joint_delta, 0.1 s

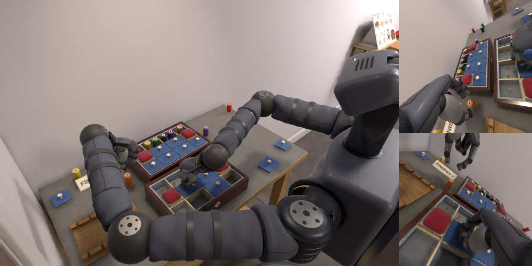R joints 90 -9 -95 93 -127 96 -71, 461 158 81, 1 3 -100, 99 -13 1, 3, tips 15 35 124, 24 55 126, 6 53 125, -10 43 56, -21 42 51. L joints 93 51 -87 72 114 -67 -43, 627 283 153, 0 0 -100, -50 87 0, 28, tips 15 -26 124, 24 -69 125, 6 -69 126, -10 -40 66, -22 -39 59. Torso joints 645. Base. Camera 11 584 776, 55 -58 -60, -73 -69 0

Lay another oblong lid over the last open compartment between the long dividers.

R500501499501500496496497t501500500i500499500m500499500r500500500l501500500 L500500500500500500500499t500500500i500500500m500500500r500500499l500500500 B500500500
